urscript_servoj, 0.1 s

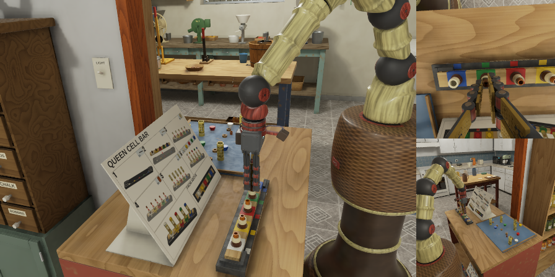R joints -29 29 25 80 0 46 50, 598 310 86, 0 -1 -100, 36 93 -1, 10. Torso joints 263. Base. Camera 750 1093 595, -3 -91 -42, -100 5 -4
servoj([-0.4998, 0.5149, 0.4293, 1.3965, -0.0026, 0.8013, 0.8712])
rq_move(236)
set_torso([0.263])
set_base([0.000, 0.000, 0.0000])

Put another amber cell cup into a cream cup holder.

servoj([-0.4996, 0.5182, 0.4313, 1.3955, -0.0026, 0.7960, 0.8709])
rq_move(241)
